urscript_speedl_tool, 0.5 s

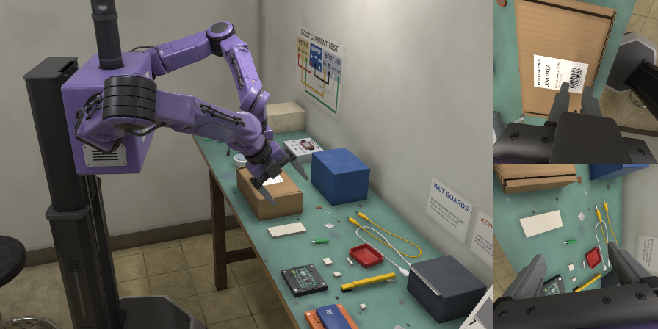R 97 615 1097, 54 82 18, 78 -57 25, 94. L 22 666 1311, 2 100 1, -95 2 -30, 22. Base. Camera 779, -1 45 89, 100 1 0

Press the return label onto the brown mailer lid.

speedl(in_tool([0.000, 0.000, 0.000, 0.00, 0.00, 0.00]), a=5) # right
rq_move(0) # right
speedl(in_tool([-0.213, -0.027, -0.057, 0.01, 0.01, 0.00]), a=5) # left
rq_move(71) # left
set_base([0.000, 0.000, 0.000])
